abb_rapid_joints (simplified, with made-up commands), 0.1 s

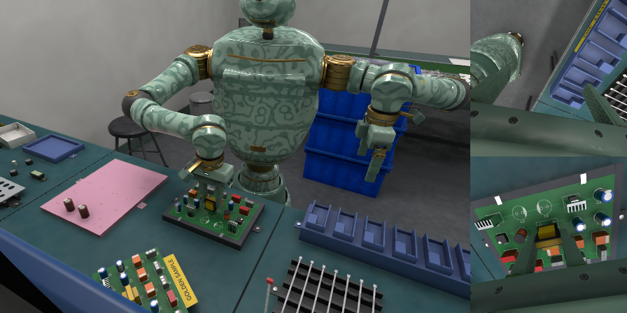R joints 87 22 -81 92 117 -115 120, 506 -78 53, 0 0 -100, -23 -97 0, 35. L joints 97 69 -72 122 145 -130 12, 405 311 171, -1 0 -100, 100 1 -1, 110. Torso joints 284. Base. Camera 1070 102 574, -82 -17 -54, -21 98 2
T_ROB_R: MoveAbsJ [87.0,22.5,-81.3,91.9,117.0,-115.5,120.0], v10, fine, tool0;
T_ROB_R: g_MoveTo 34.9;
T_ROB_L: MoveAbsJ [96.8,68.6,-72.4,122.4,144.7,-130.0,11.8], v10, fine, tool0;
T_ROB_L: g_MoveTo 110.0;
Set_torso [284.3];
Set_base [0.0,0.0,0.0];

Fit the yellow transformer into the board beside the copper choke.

T_ROB_R: MoveAbsJ [86.4,22.4,-81.3,91.6,116.2,-115.1,119.5], v30, fine, tool0;
T_ROB_R: g_MoveTo 29.0;
Set_base [-0.1,-0.1,0.0];
